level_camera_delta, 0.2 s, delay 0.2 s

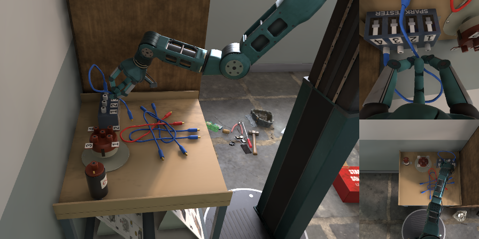R -209 569 866, -67 71 -19, -22 -44 -87, 7, tips 0 -10 153, 11 6 154, 12 -7 130. Base. Camera 705, 3 62 79, 100 -5 0

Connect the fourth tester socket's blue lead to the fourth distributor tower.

R501500500500500500516t500487499i510506499m500500500 B500500500
